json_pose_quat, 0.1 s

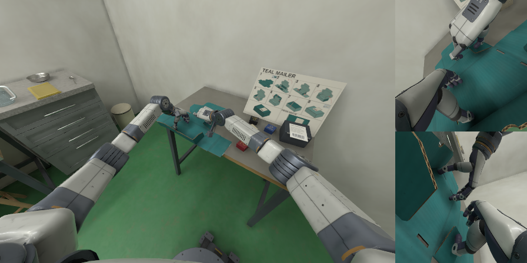R 767 48 833, 58 5 -81, 33 90 29, 30, tips 16 16 107, 16 78 107, 6 44 75, -9 40 66, -21 39 60. L 729 172 816, 1 0 -100, -81 58 -1, 78, tips 15 2 124, 21 -90 125, 4 -92 125, -13 -92 122, -28 -93 108. Base. Head 6 44. Camera 126 8 1341, 72 8 -69, 11 -99 0
{"right": {"position": [0.767, 0.048, 0.833], "rotation": [0.294, 0.208, 0.928, 0.093], "gripper": 0.030, "thumb": [0.016, 0.016, 0.107], "index": [0.016, 0.078, 0.107], "middle": [0.006, 0.044, 0.075], "ring": [-0.009, 0.040, 0.066], "little": [-0.021, 0.039, 0.060]}, "left": {"position": [0.729, 0.172, 0.816], "rotation": [0.005, -0.456, 0.890, -0.004], "gripper": 0.078, "thumb": [0.015, 0.002, 0.124], "index": [0.021, -0.090, 0.125], "middle": [0.004, -0.092, 0.125], "ring": [-0.013, -0.092, 0.122], "little": [-0.028, -0.093, 0.108]}, "base": [0.000, 0.000, 0.000], "head": [0.111, 0.761]}

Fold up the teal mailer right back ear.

{"right": {"position": [0.765, 0.027, 0.844], "rotation": [0.292, 0.219, 0.930, 0.047], "gripper": 0.023, "thumb": [0.017, 0.022, 0.106], "index": [0.017, 0.071, 0.105], "middle": [0.006, 0.044, 0.072], "ring": [-0.009, 0.040, 0.063], "little": [-0.021, 0.039, 0.057]}, "left": {"position": [0.728, 0.176, 0.792], "rotation": [-0.002, -0.456, 0.890, 0.002], "gripper": 0.074, "thumb": [0.015, -0.003, 0.125], "index": [0.020, -0.090, 0.125], "middle": [0.004, -0.093, 0.125], "ring": [-0.012, -0.092, 0.122]}, "head": [0.112, 0.760]}
